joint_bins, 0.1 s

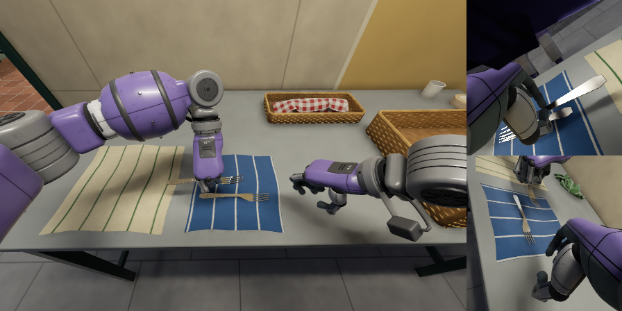R joints 108 81 -93 142 63 -47 22, 372 -175 87, 0 0 -100, 70 71 0, 17, tips 17 24 107, 17 70 108, 6 43 74, -10 40 66. L joints 104 26 -80 90 104 -103 -108, 435 67 71, 12 1 -99, 99 10 12, 0, tips 17 -36 106, 19 -53 108, 7 -45 64, -10 -42 58. Torso joints 383. Base. Head 0 49. Camera 179 0 460, 66 0 -75, 0 -100 0

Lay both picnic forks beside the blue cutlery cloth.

128 128 128 128 127 128 128 46 128 128 128 128 128 128 128 128 128 128 128 128 127 123 127 125 126 129 128 0 128 128 128 128 128 128 128 128 128 128 128 128 128 128 128 128 128 128
